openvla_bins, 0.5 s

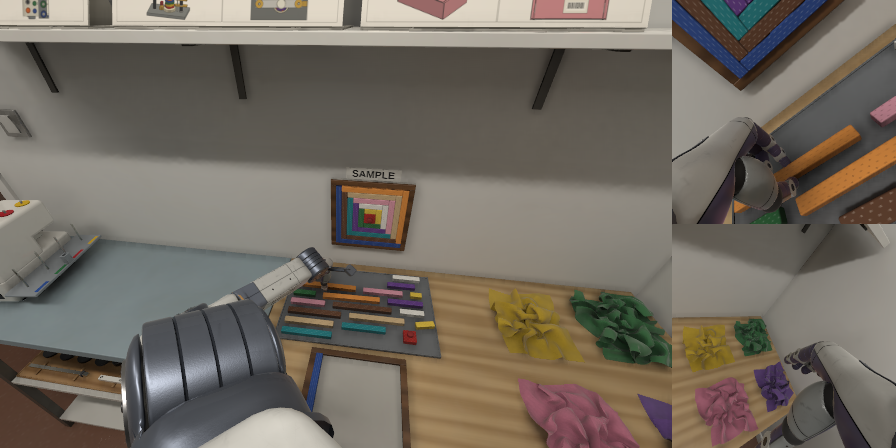R 448 45 308, 0 81 58, 86 -30 42, 96, tips 15 -12 123, 21 106 124, 4 106 125, -13 107 122, -28 104 102. L -33 196 949, 1 79 62, -14 61 -78, 4, tips 15 -32 124, 16 -60 125, 7 -43 70, -10 -40 62, -21 -39 56. Base. Camera 739, 0 -81 -58

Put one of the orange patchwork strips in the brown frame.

128 128 128 128 128 128 255 128 128 128 128 128 128 128 128 128 128 128 128 128 128 128 141 125 91 128 161 152 0 128 128 128 128 128 128 128 128 125 128 127 126 127 127 125 128 128 128
